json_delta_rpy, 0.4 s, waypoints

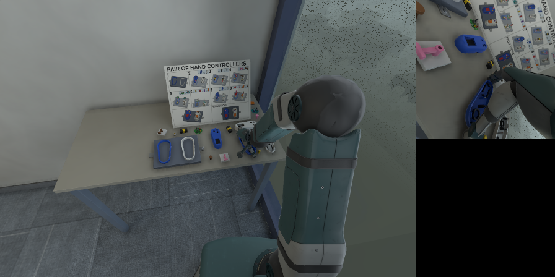R 578 33 11, 16 -27 -95, 90 44 2, 96, tips 15 -23 118, 21 111 121, 4 113 121. Base. Head 4 49. Camera 18 178 689, 65 4 -76, 7 -100 0

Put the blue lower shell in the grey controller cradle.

{"arm": {"position": {"x": -0.1, "y": -0.1, "z": -0.1}, "rotation": {"roll": -0.1, "pitch": 0.0, "yaw": -0.1}, "thumb": {"thumb_x": 0.0, "thumb_y": 11.0, "thumb_z": 3.4}, "index": {"index_x": 0.1, "index_y": -4.3, "index_z": 1.1}, "middle": {"middle_x": -0.1, "middle_y": -5.7, "middle_z": 1.4}}}
